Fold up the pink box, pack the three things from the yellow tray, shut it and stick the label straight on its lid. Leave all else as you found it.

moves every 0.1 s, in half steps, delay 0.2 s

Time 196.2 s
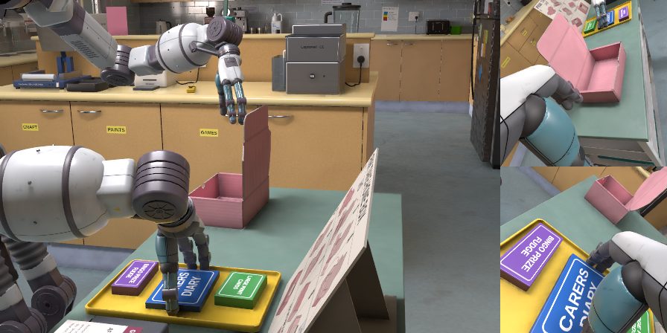C515 R471623489505600501519498598119t522480648i530636650m506636652e358567472 L489576670499600500472500596119t521513652i530370653m505370655e395548755

R500474500t498506501
R500450500
R500434500e502488488
R499448498
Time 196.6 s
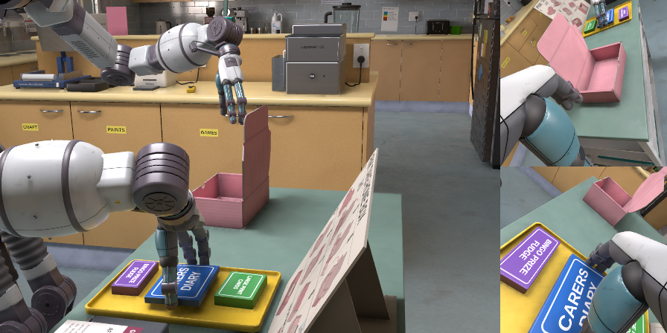C515 R471619489505600501519498598119t522481648i530636650m506636652e358567472 L490576670499600500472500596119t521513652i530370653m505370655e395548755

hold
hold
hold
R499460513
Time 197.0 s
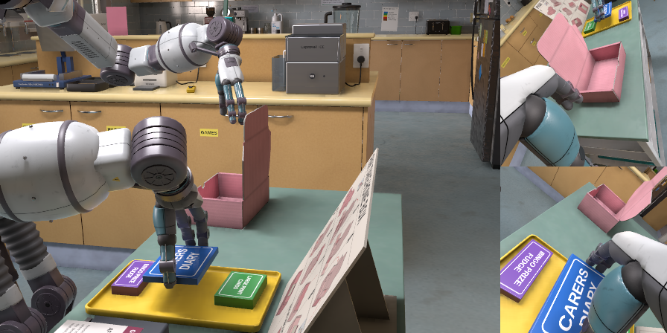C515 R470610489505600501519498598119t522481648i530636650m506636652e358565470 L489576670499600500472500596119t521513652i530370653m505370655e395548755

R497426529500502500500
R497432560500504500500
R494468589501506502500
R495488602500506500500
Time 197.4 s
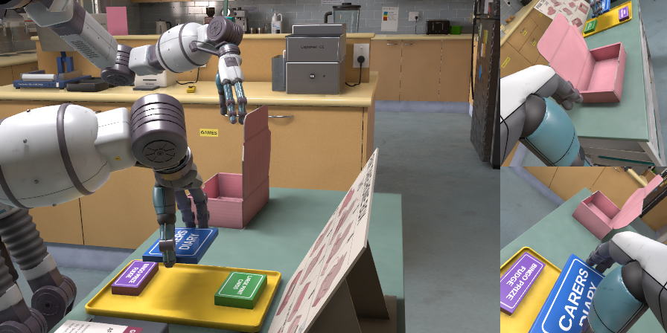C515 R470600493505600500520499598119t522481648i530636650m506636652e358563468 L490576670499600500472500596119t521513652i530370653m505370655e395548755

R496492604502506499500
R494494604502506499500e503532533
R494494604502506499500e507534538
R494494604502506499500
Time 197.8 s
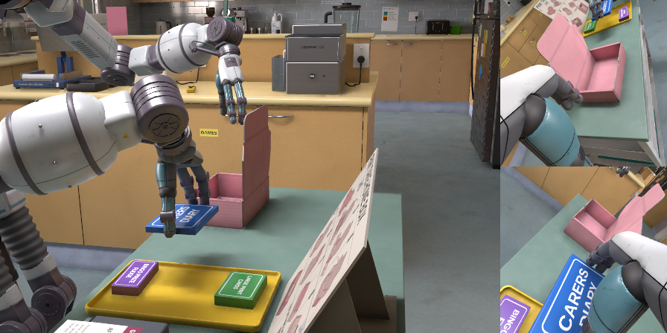C515 R470598512505600500524499597119t522481648i530636650m506636652e358567472 L490576670499600500472500596119t521513652i530370653m505370655e395548755

R496494604502506499500t497506501m501491502
R496494604502506499500
R500496604503506501500e524532546
R506496604e533534553
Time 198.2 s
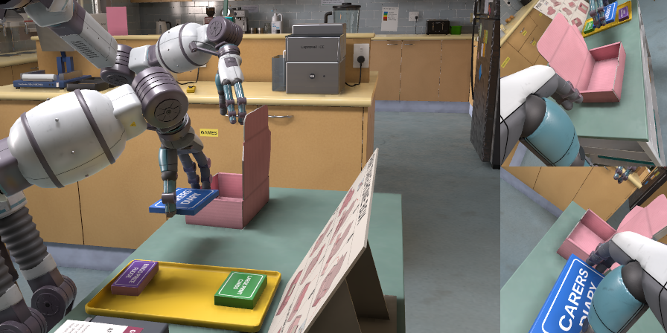C515 R468596538505600500529499596119t522481648i530636650m506636652e360574480 L489576670499600500472500596119t521513652i530370653m505370655e395548755

R515498602500504500500e540530555
R526500599e550526557
R535502598e556522561
R540504596e557520565
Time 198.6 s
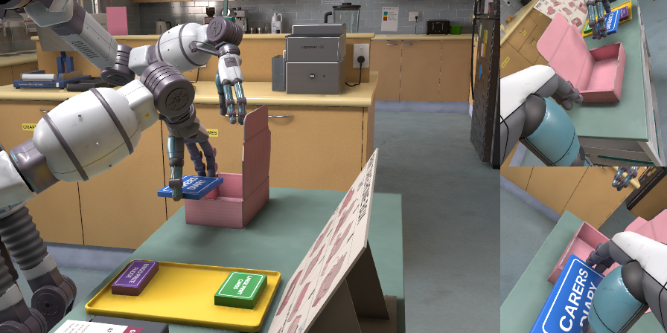C515 R470596560504600500533499595119t521480648i530636650m507636653e367580490 L489576670499600500472500596119t521513652i530370653m505370655e395548755

R542504595
R542506595
R543510593
R539530583
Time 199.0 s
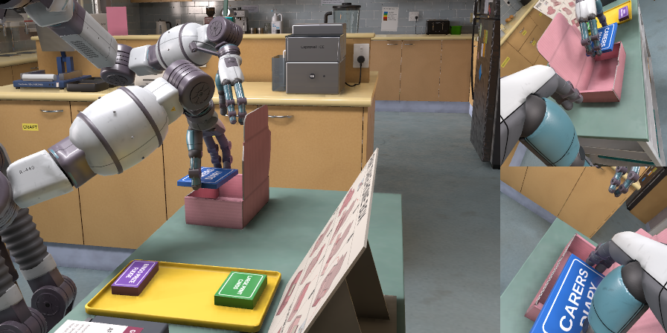C515 R479597581504600500533499595119t521480648i530636650m507636653e380584504 L489576670499600500472500596119t521513652i530370653m505370655e395548755

R531554569
R519580540t499506502i499493502m500491502e490520539
R509590511
R501570497
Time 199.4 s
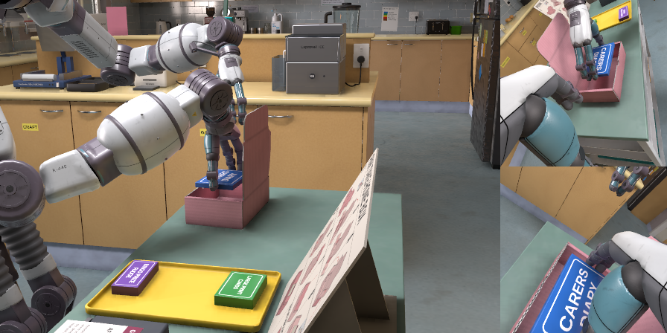C515 R487605597504600499532499595119t521480648i530636650m507636653e389586517 L490576670499600500472500596119t521513652i530370653m505370655e395548755

R500538496
R499524498
R499524498
R499522498
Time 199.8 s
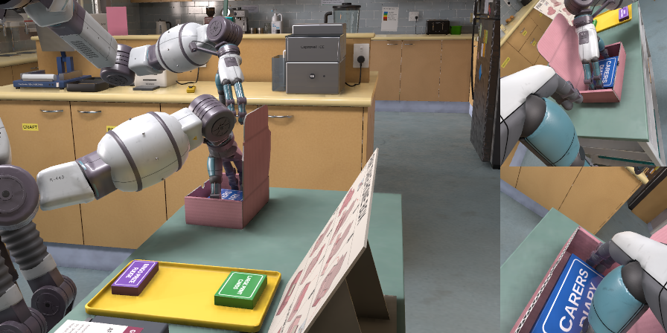C515 R487618598504600500532499595119t521480648i530636650m506635653e386589520 L489576670499600500472500596119t521513652i530370653m505370655e395548755

R499518498
R500512500
R500504500
hold
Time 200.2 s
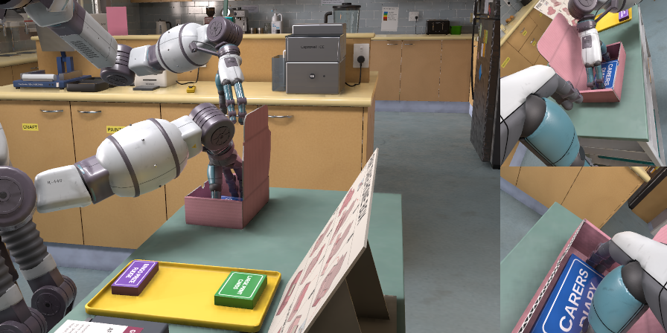C515 R487623598505600500532498595119t521480648i530636650m506635653e384590520 L489576670499600500472500596119t521513652i530370653m505370655e395548755

R500502500500500500500
Rt500505501i500495502m500494501
Rt500502500i500498500m500498500
Rt500499500i500501500m500501500
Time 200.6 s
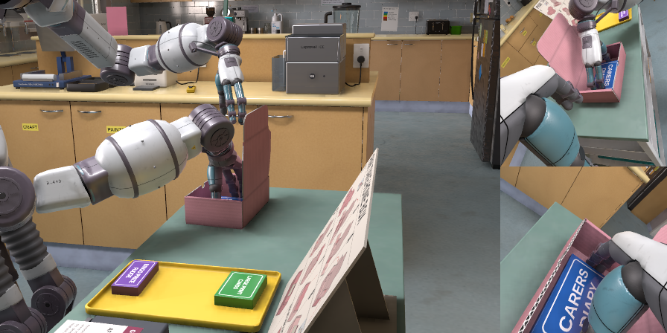C515 R487623598505600501532498595119t521480648i530636650m506635653e384590520 L489576670499600500472500596119t521513652i530370653m505370655e395548755

hold
Rt500499499i500501499m500501499
Rt500499499
Rt498497497i500503497m500503497
Rt499495497i500504497m500504497
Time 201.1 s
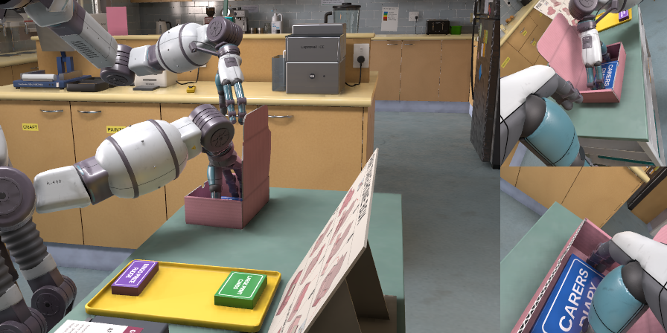C515 R487623598505600501532498595119t521478648i530637649m506637652e384590520 L489576670499600500472500596119t521513652i530370653m505370655e395548755

Ri500503498
Rt501499500i500501500m500503498
hold
hold
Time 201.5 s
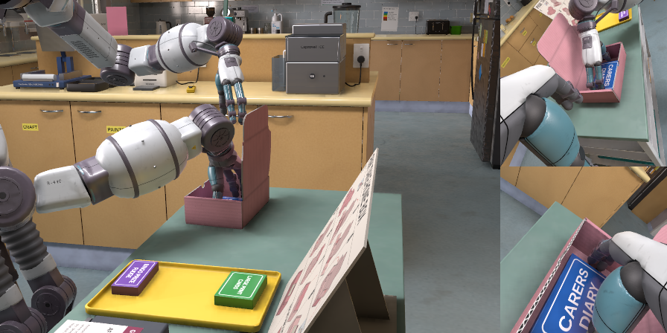C515 R487623598505600500532498595119t520474644i530641646m506641649e384590520 L489576670499600500472500596119t521513652i530370653m505370655e395548755

hold
hold
R500496500m500499500
R500490500
R500470500
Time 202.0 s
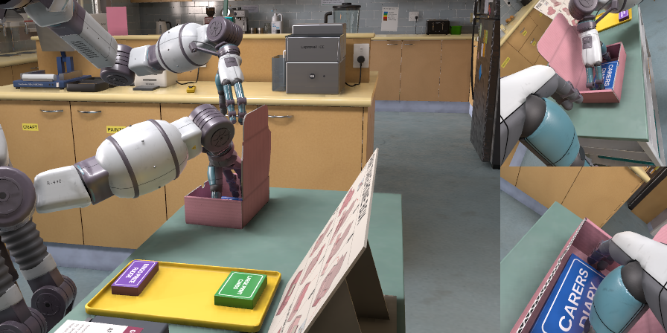C515 R487623598505600500532498595119t521475645i530641647m506642648e384590520 L489576670499600500472500596119t521513652i530370653m505370655e395548755

R499450498
R497420497
R494404492t500502501i500498501m500498501e525486492
R481412465t500506503i500495503m500494503e509486475
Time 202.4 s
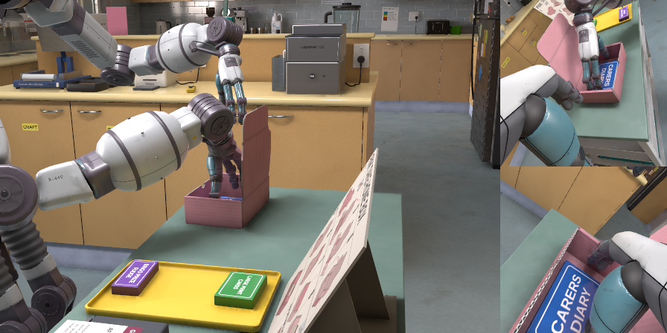C515 R487615598505600500532498595119t521474645i530641647m506642648e385589519 L489576670499600500472500596119t521513652i530370653m505370655e395548755

R465438432t500509505i500492505m500491505e484488450
R457466407t500511506i500490506m500489505e461488434
R455484397t500509505i500489505m500489504e446488429
R454494396t500504502i500494503m500496502e439484428
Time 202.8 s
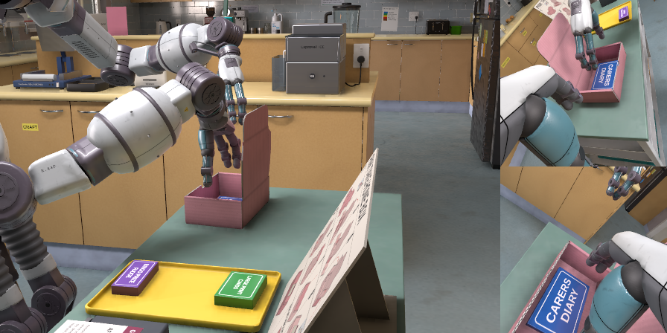C515 R482598588505600500532498595119t521481649i530635651m506635652e386586513 L490577670499600500472500596119t521513652i530370653m505370655e395548755

R455496397t500504501i500496501m500497500e438480430
R464498394t500503501i500498500m500498500e444476433
R476500391499500503500e452472438
R496504387t500503501i500504499e468470444
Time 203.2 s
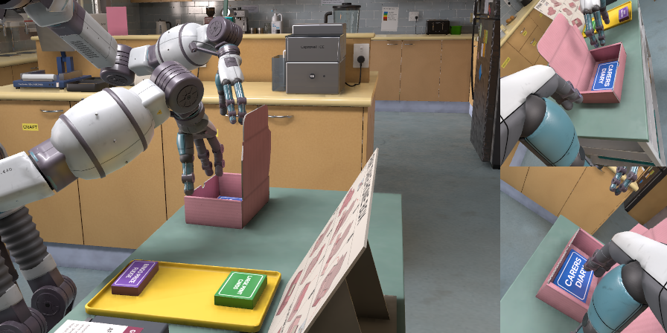C515 R474596568506600501532498595119t521487652i530627655m506628654e373583497 L489576670499600500472500596119t521513652i530370653m505370655e395548755

R516504387498498501500t500501500i500504498e484468452
R531510392e502472462
R541508396i500501499e513472469
R544508397499498503500i500501500e521472472
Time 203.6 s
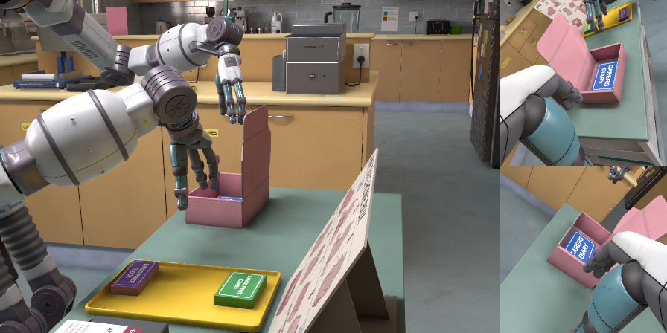C515 R473597542505600501531498595114t521491653i530624655m506625654e365577485 L489576670499600500472500596119t521513652i530370653m505370655e395548755

R543506395e524472475
R543508395500498500500
R544508397499498498500
R544506397497498499500
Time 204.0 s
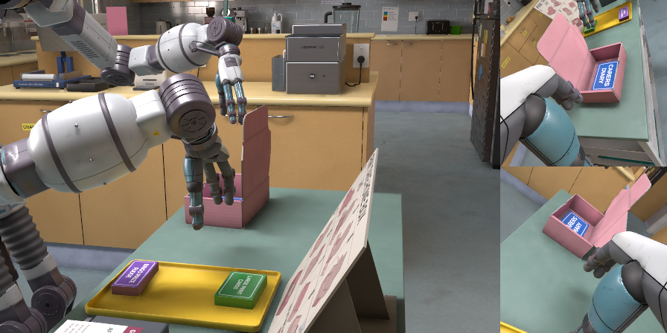C515 R482598519504600501530498595115t521490653i530625655m506625654e369571479 L489576670499600500472500596119t521513652i530370653m505370655e395548755

R544506397
R546508396
R542508402497498499500
R525504440
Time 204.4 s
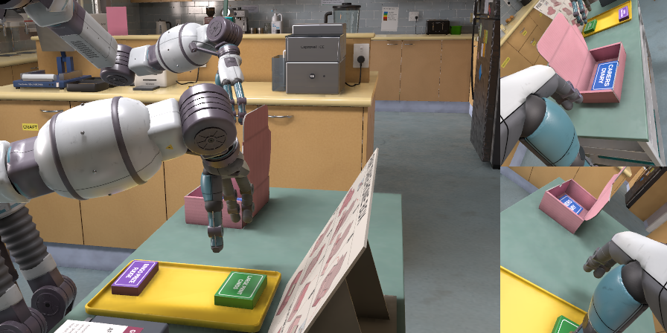C515 R492600497504600501529498596115t521490653i530625655m506625654e376565475 L489576670499600500472500596119t521513652i530370653m505370655e395548755

hold
hold
R499498503
R500500500500500500500
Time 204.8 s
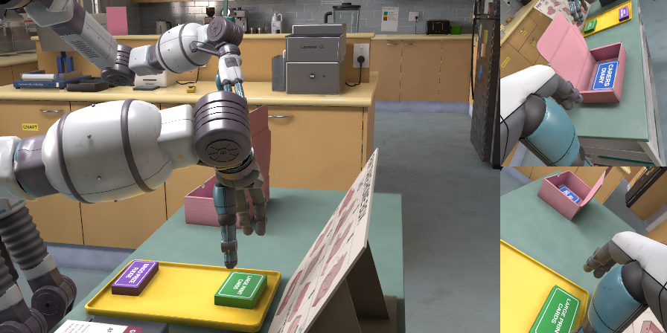C515 R496601486504600501528498596115t521490653i530625655m506625654e383560474 L490576670499600500472500596119t521513652i530370653m505370655e395548755

hold
R500518500t500503501
R500548500t500507502i500497501m500498501
R500572500t500502500i500499500m500498500
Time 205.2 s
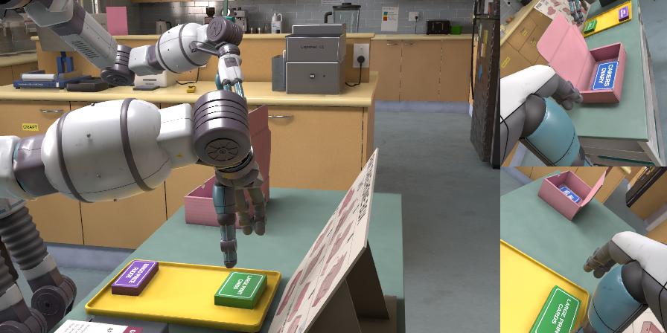C515 R496601486505600501528498596115t521490653i530625655m506625654e383560473 L489576670499600500472500596119t521513652i530370653m505370655e395548755

R503576501t500502500i500499500m500499500
R503564501t500505501i500497501m500498500
R500546500t500498500i500500499m499500500
R499530498
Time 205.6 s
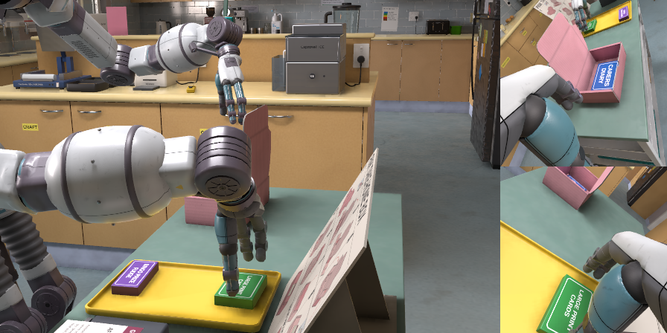C515 R496616486504600501528498596109t521494654i530623655m506624655e382564476 L489576670499600500472500596119t521513652i530370653m505370655e395548755

R500520500t500496499
R500514500i500501500
hold
hold
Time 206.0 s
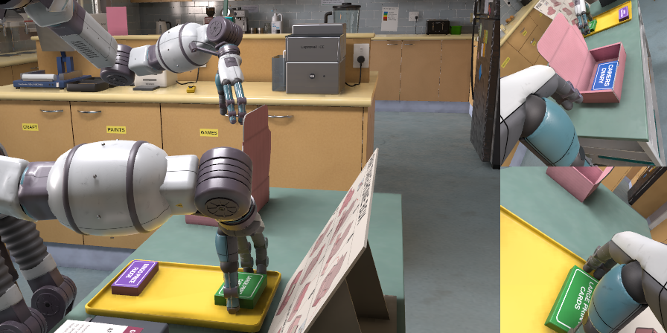C515 R496622486504600501528498596111t521492654i530623654m505623655e383565478 L489576670499600500472500596119t521513652i530370653m505370655e395548755

Rt500501500i500498500m500499500
Rt500505500i500495500m500495500
Rt500508500i500492500m500492500
Rt500512500i500490500m500488500
Rt500504501i500499500m500499500
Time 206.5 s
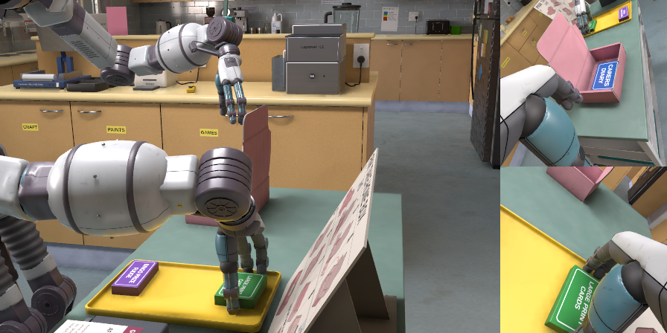C515 R496622486505600500528498596110t521492653i530621655m505623654e383565478 L489576670499600500472500596119t521513652i530370653m505370655e395548755

R499504503t501510501i500496500m500499500
Rt501515502i500492501m500498500
Rt501517501i500491500m500494500
hold
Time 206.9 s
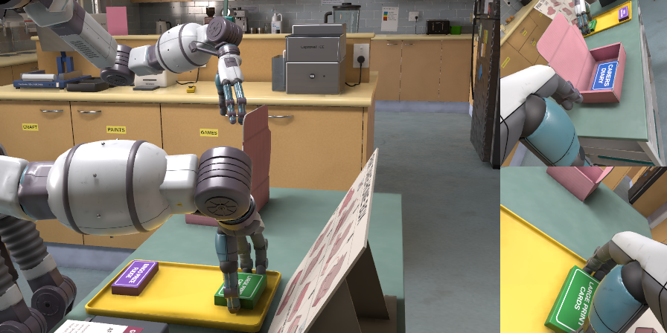C515 R496622486505600500528499596100t521496653i530615655m505617654e383565478 L489576670499600500472500596119t521513652i530370653m505370655e395548755

R501502502
R501498502t501515501i500492501
R501488502
R501474502m500497500
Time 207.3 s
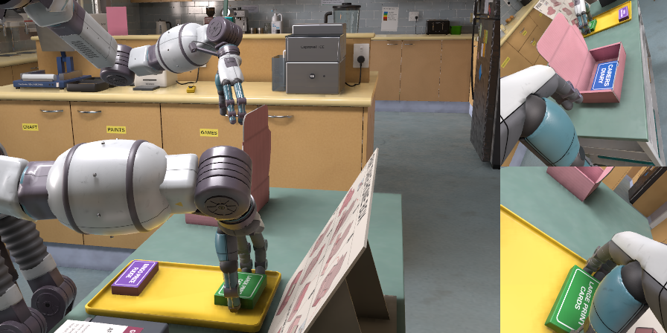C515 R496621486504600500528499596094t521499653i530613654m505614654e383565478 L489576670499600500472500596119t521513652i530370653m505370655e395548755

R500448500
R498432501
R499450498
hold
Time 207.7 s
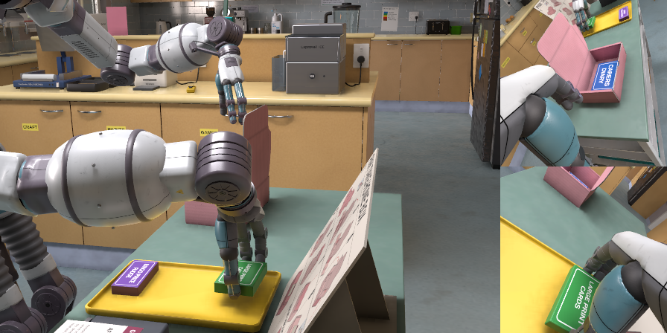C515 R496616486505600500528498596094t521500653i530614655m505614655e382564477 L490576670499600500472500596119t521513652i530370653m505370655e395548755

R500502500
hold
hold
hold
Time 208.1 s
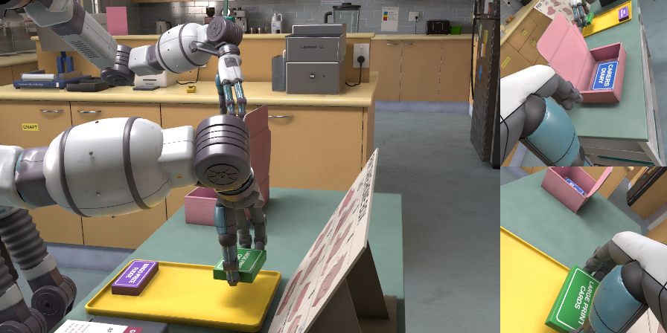C515 R496610486505600501528498596094t521500653i530614655m505614655e382563475 L490576670499600500472500596119t521513652i530370653m505370655e395548755

R493460514
R487426531
R475434558500502500500
R460470586
R456490601
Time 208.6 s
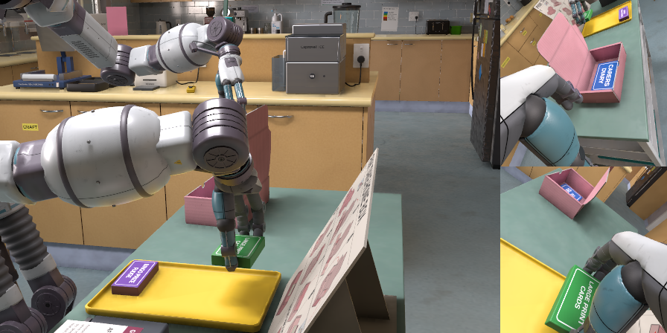C515 R495601489505600500528498596094t521500653i530614655m505614655e381562474 L490576670499600500472500596119t521513652i530370653m505370655e395548755

R457492600502502499500e465534521
R457496600
R457498600503502501500
R457496600501502502500
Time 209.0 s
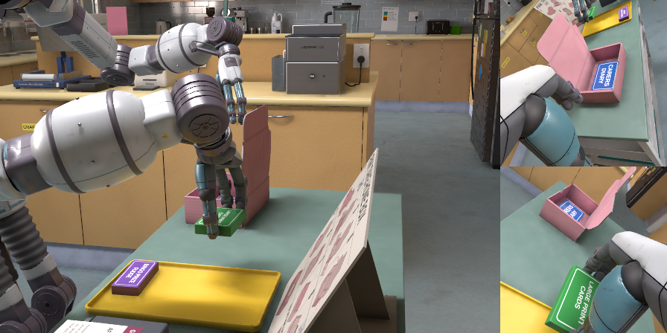C515 R487597509505600500530499596094t521500653i530614655m505614655e373567476 L489576670499600500472500596119t521513652i530370653m505370655e395548755

R457496600
R457496600502502499500
R460494601e483530533
R465496603503502501500e495532539
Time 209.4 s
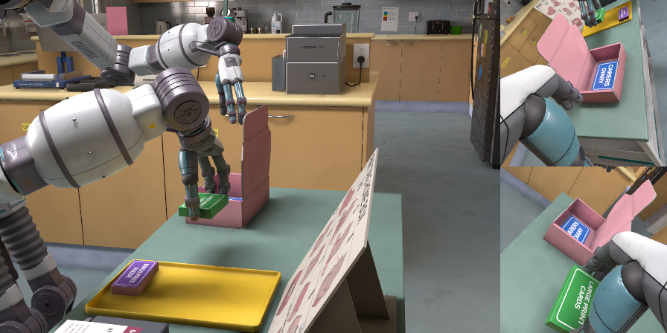C515 R477596530504600500531499595094t521500653i530614655m505614655e368573480 L489576670499600500472500596119t521513652i530370653m505370655e395548755

R477498605e507530543
R496502606e525528550
R516500606e544526558
R532502603e557524563
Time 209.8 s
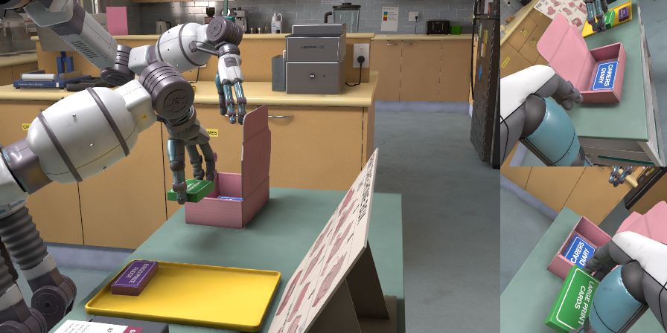C515 R470596553505600500533498594094t521500653i530614655m505614655e366579488 L489576670499600500472500596119t521513652i530370653m505370655e395548755

R542504600e563522567
R545504598e562516570
R545506598e557512569
R544518594e550510568
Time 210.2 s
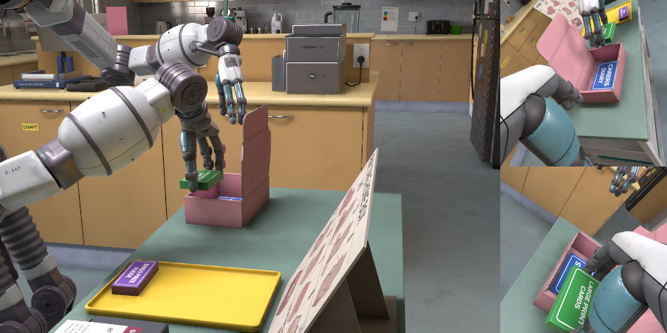C515 R476596575504600500532498595094t521500653i530614655m505614655e378584502 L489576670499600500472500596119t521513652i530370653m505370655e395548755

R540536585
R528566556502502499500
R515586524
R503574503
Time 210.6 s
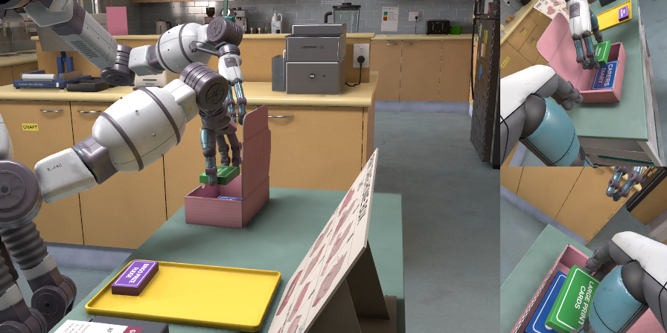C515 R484599593504600500532499595094t521500653i530614655m505614655e389586516 L489576670499600500472500596119t521513652i530370653m505370655e395548755

R500538496
R500522496
R499524498
R500522500499500498500
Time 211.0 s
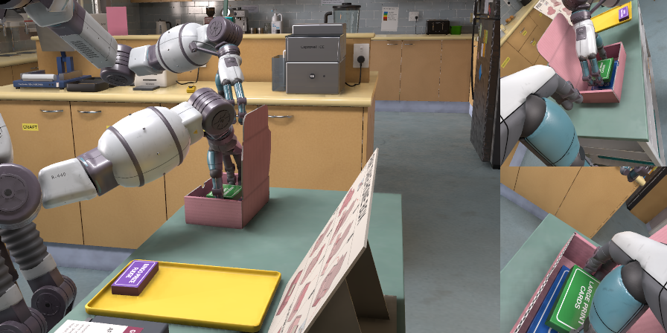C515 R487614599504600501533498594094t521500653i530614655m505614655e387588519 L489576670499600500472500596119t521513652i530370653m505370655e395548755

R500518500
R499512498
hold
hold
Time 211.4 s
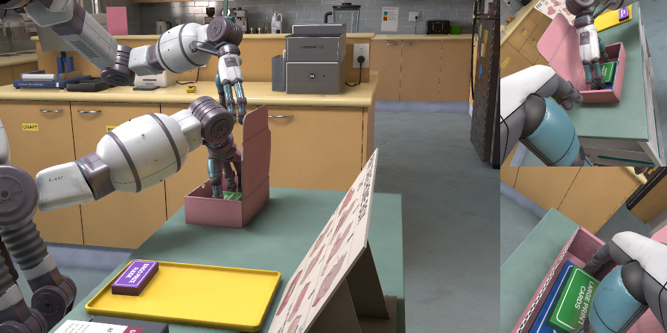C515 R487618599505600501533498594094t521500653i530613655m505614655e385589519 L490576670499600500472500596119t521513652i530370653m505370655e395548755

hold
R502500499500500500500
hold
hold
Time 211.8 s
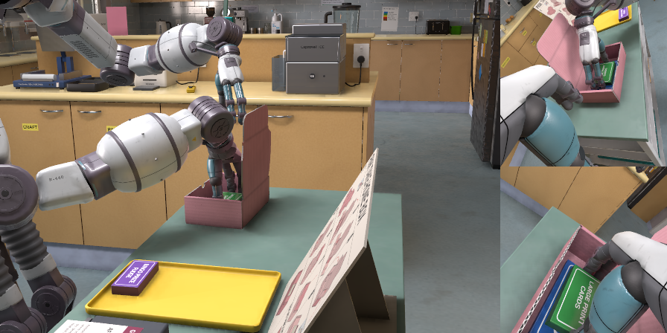C515 R487619599505600499533499594094t520500653i530614655m505614655e385589519 L489576670499600500472500596119t521513652i530370653m505370655e395548755

hold
hold
Rt500512501m501496500
Rt500506501i500496500m500498500
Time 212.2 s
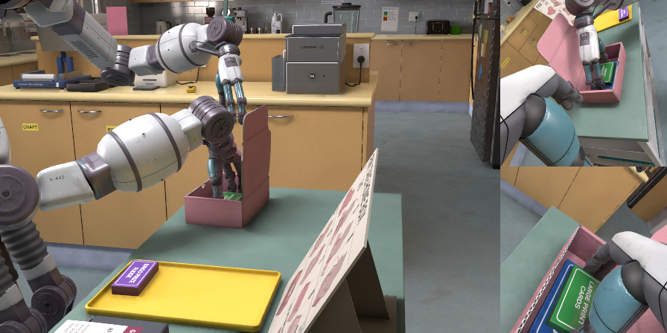C515 R488619598505600499533499594094t521500653i530614655m505614655e386589519 L489576670499600500472500596119t521513652i530370653m505370655e395548755

Rt501500500i500501500m499500500
Rt500499500m500501500
Ri500501500m500501500
Rt500499500i500501500m500501500
Rt500499500i500502500m500502500
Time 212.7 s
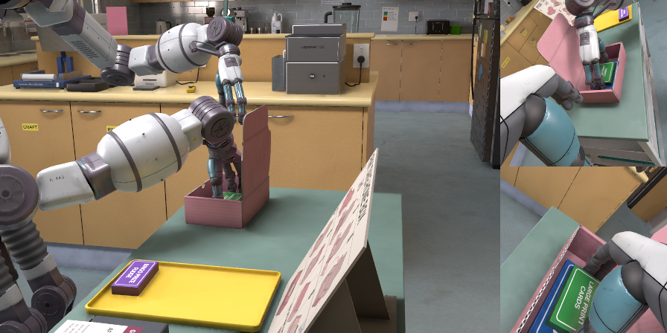C515 R488619598505600499533499594097t521498653i530615655m505615655e386589519 L489576670499600500472500596119t521513652i530370653m505370655e395548755

Rt500495500i500505500m500506500
Ri500506500m500507500
hold
Ri500502500
Rt501500500
hold
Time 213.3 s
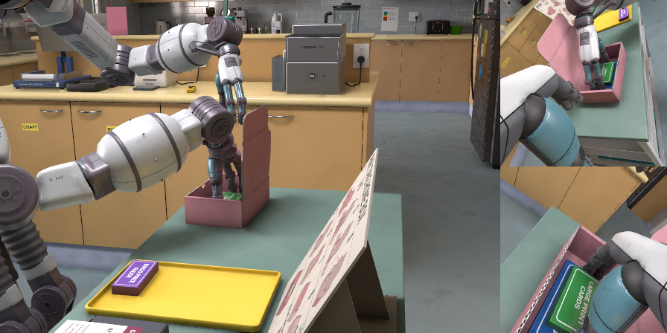C515 R488619598505600500533499594109t521493653i530622655m505622655e386589519 L489576670499600500472500596119t521513652i530370653m505370655e395548755

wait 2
R497496499
R497476499503500501500
R497452499
R498424496500500500500
R492410486t500499500i500502500m501501500
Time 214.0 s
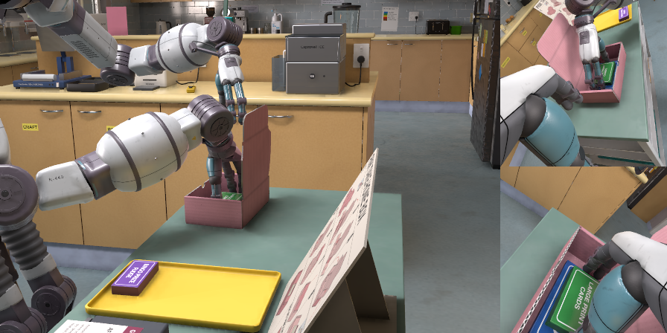C515 R487617598504600500533498594109t521493653i530622655m505623655e386589519 L489576670499600500472500596119t521513652i530370653m505370655e395548755

R477424455t500495500i500505500m501505500
R462450425t500492499i500508499m500508500e471490447
R454476406m500507499e450492437
R454490400e441488431
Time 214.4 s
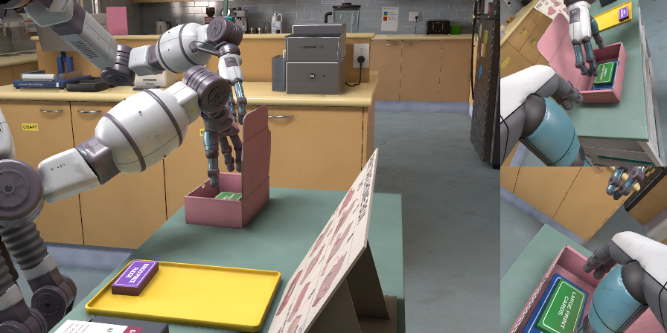C515 R486601596505600500533498594111t521493653i530624655m506623655e389585514 L490576670499600500472500596119t521513652i530370653m505370655e395548755

R456498399e438484429
R456498401e436482431
R456498401e435478434
R458500399498498501500e436474436
